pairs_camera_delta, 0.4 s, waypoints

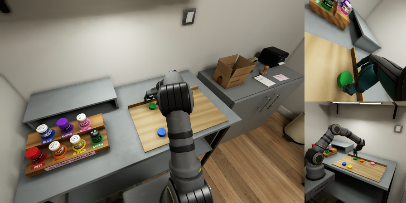R -4 5 817, 0 70 71, -95 -21 21, 36, tips 13 6 104, 13 73 105, 6 36 63. Base. Camera 1485, 0 -70 -71

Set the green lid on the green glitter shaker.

position x=+2 y=+18 z=+15 grip=-1 thumb thumb_x=+0 thumb_y=+1 thumb_z=+0 index index_x=+0 index_y=-1 index_z=+0 middle middle_x=+0 middle_y=+0 middle_z=+0 | base forward=+0 left=+0 turn_left=+0.0
